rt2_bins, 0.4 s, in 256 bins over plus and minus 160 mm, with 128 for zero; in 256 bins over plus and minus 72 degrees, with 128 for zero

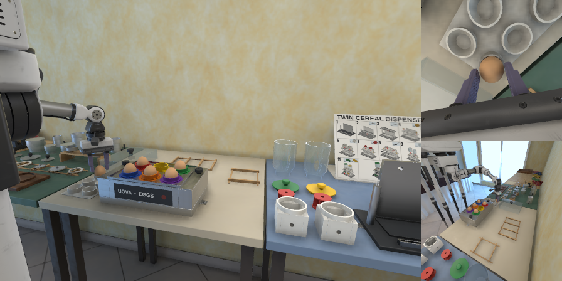R 671 200 47, 0 1 -100, -79 62 0, 44. Base. Camera -29 -446 370, 94 23 -23, 24 -97 1

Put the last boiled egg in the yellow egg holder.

0 128 128 128 128 128 128 173 128 128 128
